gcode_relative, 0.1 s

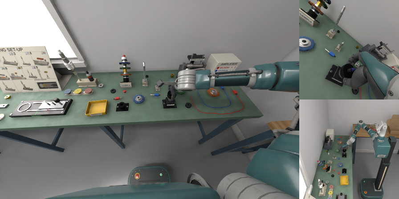R 506 -157 107, -1 -2 -100, 100 -4 -1, 44, tips 12 18 124, 24 76 125, 6 78 125, -10 43 56, -22 42 51. Base. Camera 126 -8 563, 60 -3 -80, -5 -100 0

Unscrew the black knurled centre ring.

G91 G1 X-0.3 Y-0.3 Z0.1 A0.0 B0.1 C7.8 S28.4
M100 (thumb) 2.5 0.1 -0.3
M100 (index) -0.1 0.9 0.4
